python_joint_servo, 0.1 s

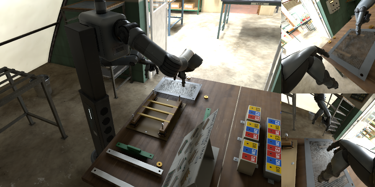R joints -1 70 -21 110 98 -59 -54, 410 -304 120, -14 4 -99, 34 94 -1, 58, tips 17 -5 124, 28 96 125, 6 44 75, -13 40 67. L joints -8 12 -61 112 -26 -69 61, 362 -67 108, -3 -20 -98, -100 8 1, 58, tips 17 4 123, 28 -97 125, 6 -44 75, -13 -41 67. Torso joints 817. Base. Camera -591 -1084 893, 52 64 -57, 75 -66 -6
right.servo_j([-0.023, 1.215, -0.361, 1.925, 1.707, -1.035, -0.944])
right.gripper.move(0.058)
right.move_thumb(0.017, -0.005, 0.124)
right.move_index(0.028, 0.096, 0.125)
right.move_middle(0.006, 0.044, 0.075)
right.move_ring(-0.013, 0.040, 0.067)
left.servo_j([-0.139, 0.204, -1.059, 1.954, -0.446, -1.204, 1.069])
left.gripper.move(0.058)
left.move_thumb(0.017, 0.004, 0.123)
left.move_index(0.028, -0.097, 0.125)
left.move_middle(0.006, -0.044, 0.075)
left.move_ring(-0.013, -0.041, 0.067)
torso.move(0.817)
base.move(0.000, 0.000, 0.000)

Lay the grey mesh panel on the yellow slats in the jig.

right.servo_j([-0.014, 1.202, -0.347, 1.846, 1.716, -1.006, -0.865])
right.gripper.move(0.059)
right.move_index(0.029, 0.097, 0.125)
right.move_middle(0.006, 0.043, 0.074)
left.servo_j([-0.123, 0.196, -1.077, 1.897, -0.507, -1.209, 1.275])
left.gripper.move(0.059)
left.move_thumb(0.017, 0.005, 0.123)
